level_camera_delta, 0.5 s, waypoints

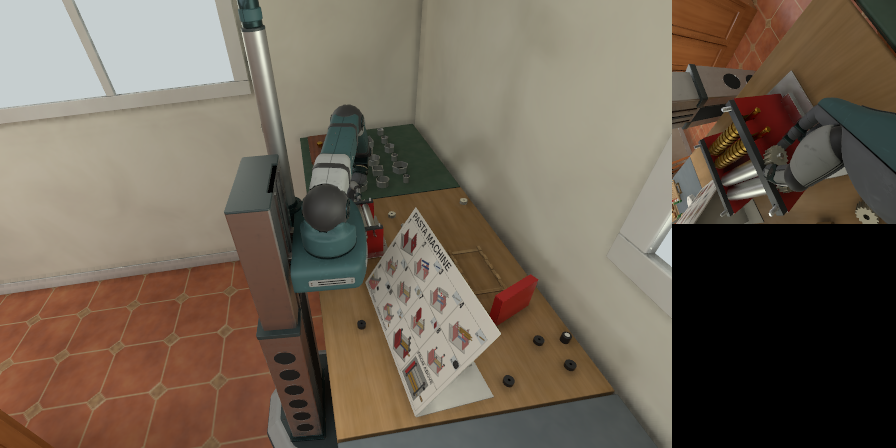R 17 771 1085, 15 3 -99, -46 89 -4, 13, tips 15 27 124, 15 66 126, 7 45 63. Base. Camera 865, -5 62 78, 100 8 0

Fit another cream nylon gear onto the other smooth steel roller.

R500499499500500500507t500495500i500504500m500500500 B500500500
